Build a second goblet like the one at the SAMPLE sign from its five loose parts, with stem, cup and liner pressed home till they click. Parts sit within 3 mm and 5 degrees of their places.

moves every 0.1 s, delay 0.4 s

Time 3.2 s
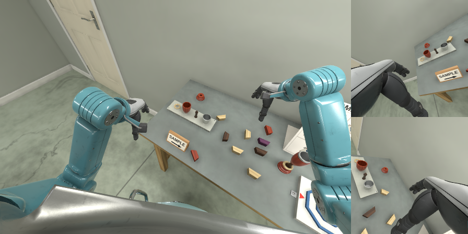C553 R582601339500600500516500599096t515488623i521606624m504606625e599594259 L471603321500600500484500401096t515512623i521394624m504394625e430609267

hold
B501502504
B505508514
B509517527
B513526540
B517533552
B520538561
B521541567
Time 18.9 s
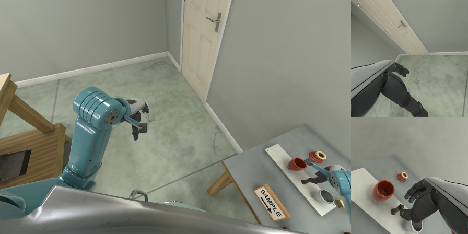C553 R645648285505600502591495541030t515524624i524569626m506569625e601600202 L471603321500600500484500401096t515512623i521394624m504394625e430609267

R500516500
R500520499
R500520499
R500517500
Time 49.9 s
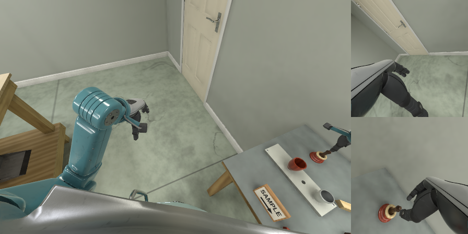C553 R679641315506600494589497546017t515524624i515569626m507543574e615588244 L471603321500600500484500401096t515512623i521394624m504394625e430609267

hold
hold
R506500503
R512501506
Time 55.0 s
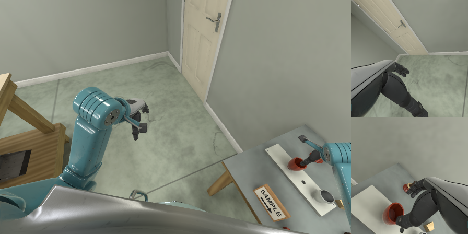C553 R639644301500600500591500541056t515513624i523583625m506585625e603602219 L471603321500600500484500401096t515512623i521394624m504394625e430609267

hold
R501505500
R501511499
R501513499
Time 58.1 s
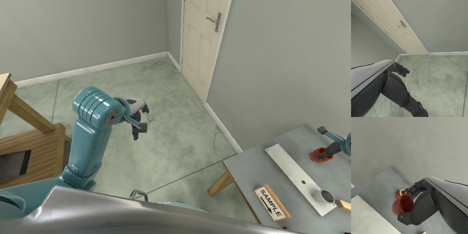C553 R661631307500600500591501541045t515516624i524576625m507575625e614593228 L471603321500600500484500401096t515512623i521394624m504394625e430609267

R516505507
R506503503500499499500
hold
hold
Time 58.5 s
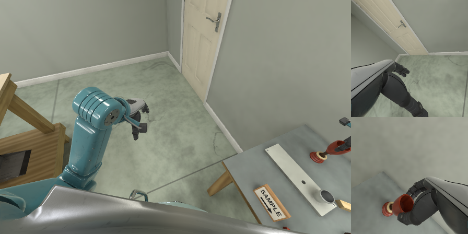C553 R676631312499600500591501541045t515516624i524576625m507575625e618586240 L471603321500600500484500401096t515512623i521394624m504394625e430609267

hold
hold
hold
R499500501
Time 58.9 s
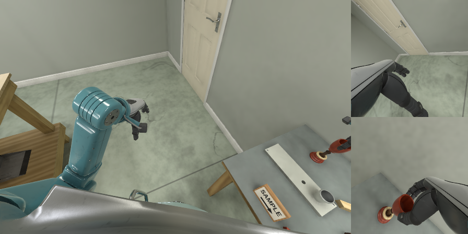C553 R679632314500600500591500542045t515516624i524576625m507575625e618586242 L471603321500600500484500401096t515512623i521394624m504394625e430609267

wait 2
R500500500
hold
R501503500
R502507499
R502509499
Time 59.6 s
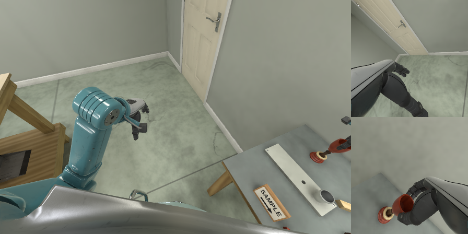C553 R679632314500600500591500542045t515516624i524576625m507575625e618586242 L471603321500600500484500401096t515512623i521394624m504394625e430609267

R501509499
R500506500
hold
R500501500
hold
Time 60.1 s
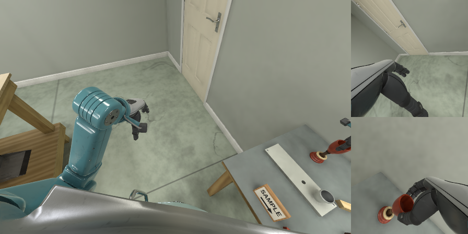C553 R680635314500600500591500542045t515516624i524576625m507575625e617586242 L471603321500600500484500401096t515512623i521394624m504394625e430609267

hold
R500500500t500509499i500496500m500496499
R500501500t500499500i500499500m500499500
Ri500501500m500501500
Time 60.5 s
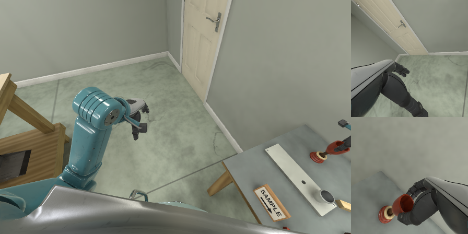C553 R680636314500600500591500542045t515516624i524576625m507575625e617586242 L471603321500600500484500401096t515512623i521394624m504394625e430609267

R500499500t500499500i500502500m500502500
R500494500t500499500i500503500m500503500
R500488500t500498500i500503500m500503500
R500486500t500495500i500505500m500506500
R500488500t500497500
R500493500
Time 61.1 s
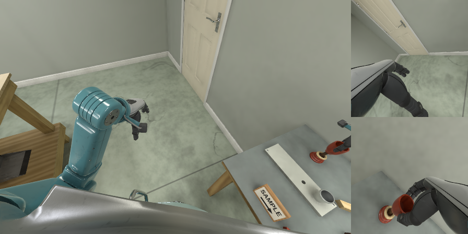C553 R679636314500600500591500542050t515513624i524578625m507577626e617586242 L471603321500600500484500401096t515512623i521394624m504394625e430609267

hold
hold
hold
R499501501t500507500i500494500m500494500
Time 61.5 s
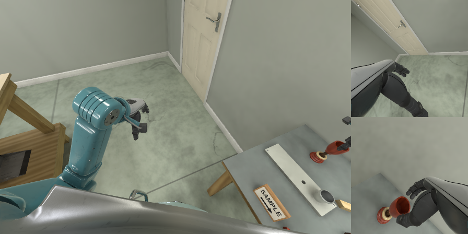C553 R679631314500600500591500542059t515510624i524583625m507583626e618585242 L471603321500600500484500401096t515512623i521394624m504394625e430609267

Rt500512500i500489500m500488500
R499501501t500504500i500495500m500495500
R499501501t501509499i499496500m500496499
Rt500501500i500497500m500497500
R500501500t500503500i500495500m500496500
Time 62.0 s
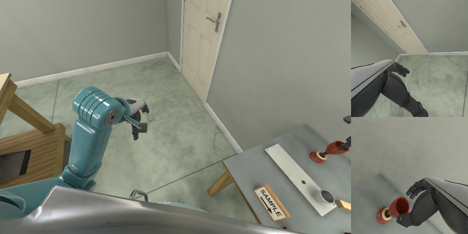C553 R679631314500600500591500542047t515515625i524578626m507577626e618585242 L471603321500600500484500401096t515512623i521394624m504394625e430609267

R500501500t500504499m500497499
R500502500t501517496i499492498m499492497
R500505500t500501500i500499500m500499500
R500508500t500506499i500496499m500497500
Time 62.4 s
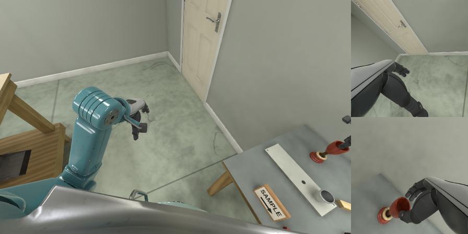C553 R679631314500600500591500542037t515520624i524572626m507572625e618586242 L471603321500600500484500401096t515512623i521394624m504394625e430609267

R500510500t499493502i501503501m500504502
R499512499t500495501i500504501
R498515499i500505501
R498518498t500493501i501506501m500504501
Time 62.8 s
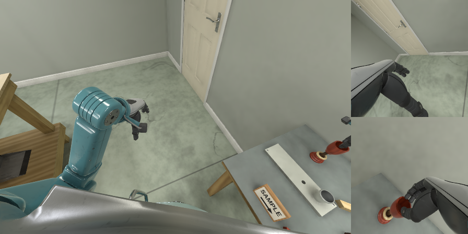C553 R679633314500600500591500542025t515528623i523567625m506568624e618586242 L471603321500600500484500401096t515512623i521394624m504394625e430609267

R498518498t500492502
R498515498t500490502i501507502m500505502
R498505498t500489502i501508502m500506502
R498495497t500488502i501509502m501506503
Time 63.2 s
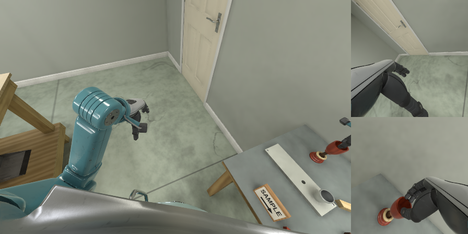C552 R680633315502600501591498542024t515529623i523567624m506568624e618586243 L472603321500600500484500401096t515512623i521394624m504394625e431609267

R499493498t500487502i501509502m501506503
Rt500495501i500501500m500501501
Rt500503499i499496499m500498499
Rt500506499m500497498
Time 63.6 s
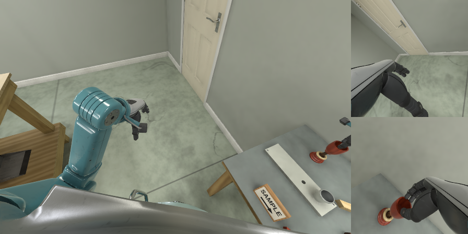C553 R679633314501600500591500542035t515523625i524573626m506572625e618586242 L471603321500600500484500401096t515512623i521394624m504394625e430609267

hold
Ri500499500m500499500
hold
R500499500
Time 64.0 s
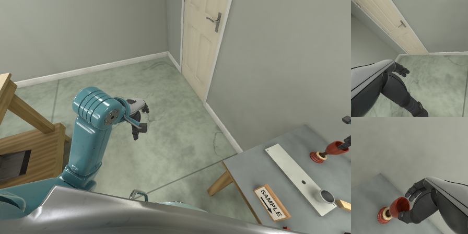C553 R679631314500600500591500542036t515521625i524572625m507572625e618586242 L471603321500600500484500401096t515512623i521394624m504394625e430609267

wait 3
R495498493t500494500i500506500m500506500
R489496484t500489500i500511500m500511500
R482496474t500487500i500512500m500512500
R478497466i500508500e499509456
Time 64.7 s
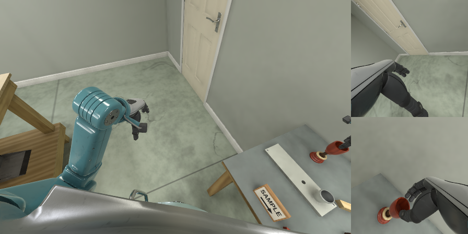C553 R679631314500600500591500542034t515522624i524571625m507571626e618586242 L471603321500600500484500401096t515512623i521394624m504394625e430609267

R475502462
R473507461
R474514461500501501500
R476519461
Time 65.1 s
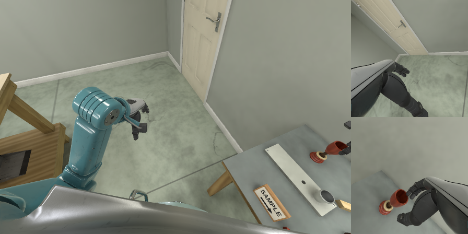C553 R672630304501600500591500542058t515510624i524583625m507583626e618589228 L471603321500600500484500401096t515512623i521394624m504394625e430609267

R477524463
R478527465
R480528468
R483526472
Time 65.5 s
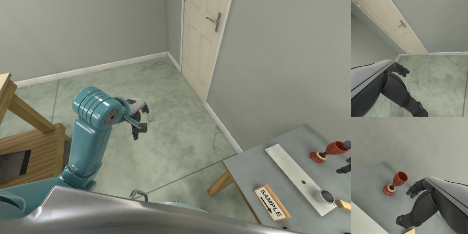C553 R660636285500600500591500541061t515509624i524584625m507584626e612594209 L471603321500600500484500401096t515512623i521394624m504394625e430609267

R488521479
R492515486
R496508493
R498503498e500498497
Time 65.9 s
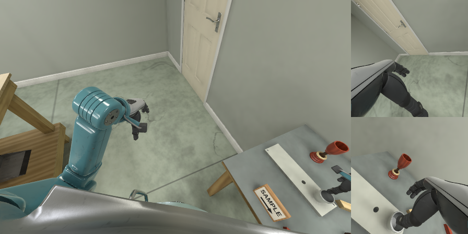C553 R653646274500600500591500541061t515509624i524584625m507584626e601597196 L471603321500600500484500401096t515512623i521394624m504394625e430609267

hold
hold
R500505500
R501510500
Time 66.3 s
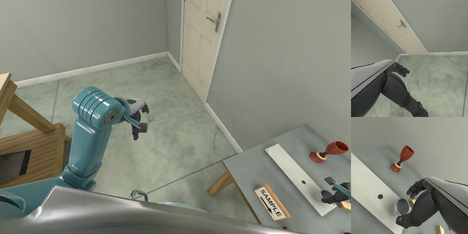C553 R650650270500600500591500541061t515509624i524584625m507584626e598597192 L471603321500600500484500401096t515512623i521394624m504394625e430609267

R501511499
R500509499
hold
R500502500
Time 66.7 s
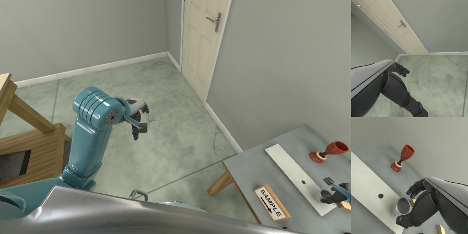C553 R651652270500600500591500541061t515509624i524584625m507584626e598598193 L471603321500600500484500401096t515512623i521394624m504394625e430609267

hold
hold
Rt500504500i500498500m500497500
Rt500506500i500495500m500495500
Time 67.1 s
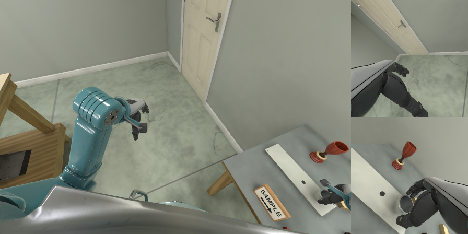C553 R651655269500600500591500541061t515509624i524584625m507584626e598598193 L471603321500600500484500401096t515512623i521394624m504394625e430609267

Rm500495500
Rt500505500i500495500m500494500
Rt500504500i500495500m500494500
Rt500504500i500495500m500494500
Rt500504500i500495500m500494500
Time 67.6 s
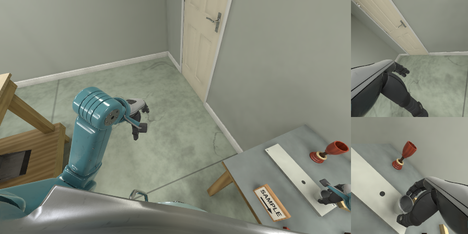C553 R651655269500600500591500541052t515513624i524580625m507580626e598598193 L471603321500600500484500401096t515512623i521394624m504394625e430609267

Rt500500499i500499500m500499500
Rt501507499i500498499m500497498
Rt501513498i499495499m499495498
R500498501t501517498i499493499m499492498
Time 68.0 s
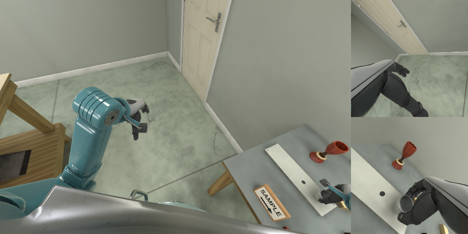C553 R651655269500600500591500541045t515516625i524576626m507574626e598598193 L471603321500600500484500401096t515512623i521394624m504394625e430609267

R501489502
R503477506i500491499m500491498
R507466513t500516497
R511459522
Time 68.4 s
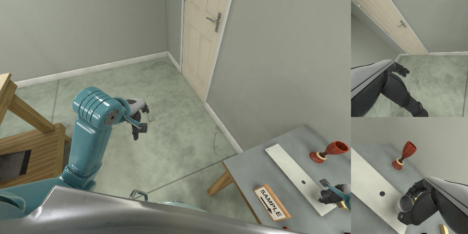C553 R651654270500600500591500541043t515517624i523575625m506574625e598598193 L471603321500600500484500401096t515512623i521394624m504394625e430609267

R515458531
R518461536e530489534
R521465539e530486538
R523469540
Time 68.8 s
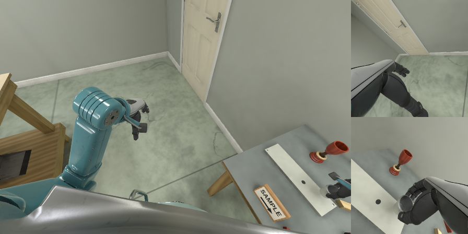C553 R653641275500600500591500541042t515517624i524575625m506574626e603596197 L471603321500600500484500401096t515512623i521394624m504394625e430609267

R526475542
R528480543
R530489542
R530498539
